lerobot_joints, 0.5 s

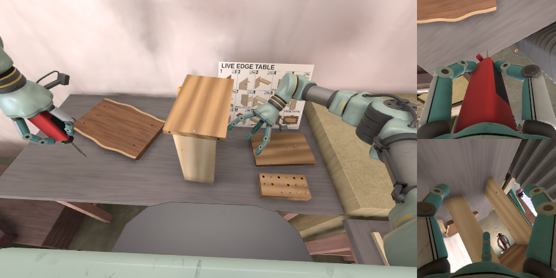R joints 78 31 -97 62 -76 99 27, 500 -122 1010, -45 59 -67, -62 34 71, 135, tips 0 -76 147, 65 38 147, -65 38 147. L joints 130 76 -123 114 -115 112 -92, 388 428 1160, 0 -1 -100, -1 -100 1, 39, tips 0 25 145, 21 -16 146, -30 -10 145. Torso joints 498. Base. Head 2 53. Camera 101 5 1525, 60 2 -80, 4 -100 0
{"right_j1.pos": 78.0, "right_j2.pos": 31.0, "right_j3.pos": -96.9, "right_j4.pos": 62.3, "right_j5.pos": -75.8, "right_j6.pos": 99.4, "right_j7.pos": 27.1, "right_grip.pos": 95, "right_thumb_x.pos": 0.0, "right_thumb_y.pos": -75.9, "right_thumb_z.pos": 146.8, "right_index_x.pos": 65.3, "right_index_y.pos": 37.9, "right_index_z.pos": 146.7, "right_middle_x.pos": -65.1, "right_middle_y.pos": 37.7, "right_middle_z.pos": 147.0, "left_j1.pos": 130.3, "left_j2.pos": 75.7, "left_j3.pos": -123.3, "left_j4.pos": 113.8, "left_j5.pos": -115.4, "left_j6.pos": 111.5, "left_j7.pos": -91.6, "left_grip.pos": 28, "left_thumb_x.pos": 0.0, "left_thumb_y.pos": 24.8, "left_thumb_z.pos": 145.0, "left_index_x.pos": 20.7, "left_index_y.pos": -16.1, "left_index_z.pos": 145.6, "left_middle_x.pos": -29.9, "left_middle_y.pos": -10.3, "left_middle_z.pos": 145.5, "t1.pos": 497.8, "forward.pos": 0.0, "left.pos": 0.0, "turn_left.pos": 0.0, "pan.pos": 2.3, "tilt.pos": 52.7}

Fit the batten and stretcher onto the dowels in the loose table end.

{"right_j1.pos": 67.2, "right_j2.pos": 34.4, "right_j3.pos": -90.4, "right_j4.pos": 67.5, "right_j5.pos": -59.3, "right_j6.pos": 91.7, "right_j7.pos": 62.0, "right_grip.pos": 95, "right_thumb_x.pos": 0.0, "right_thumb_y.pos": -76.3, "right_thumb_z.pos": 147.3, "right_index_x.pos": 66.1, "right_index_y.pos": 38.0, "right_index_z.pos": 146.9, "right_middle_x.pos": -65.3, "right_middle_y.pos": 37.9, "right_middle_z.pos": 146.8, "left_j1.pos": 130.4, "left_j2.pos": 75.7, "left_j3.pos": -123.3, "left_j4.pos": 113.7, "left_j5.pos": -115.4, "left_j6.pos": 111.7, "left_j7.pos": -91.7, "left_grip.pos": 17, "left_thumb_x.pos": -1.0, "left_thumb_y.pos": -7.4, "left_thumb_z.pos": 126.1, "left_index_x.pos": -19.1, "left_index_y.pos": 7.4, "left_index_z.pos": 113.0, "left_middle_x.pos": 15.0, "left_middle_y.pos": 12.5, "left_middle_z.pos": 111.5, "t1.pos": 497.9, "forward.pos": -0.1, "left.pos": -0.1, "turn_left.pos": 0.0, "pan.pos": 2.2, "tilt.pos": 52.7}
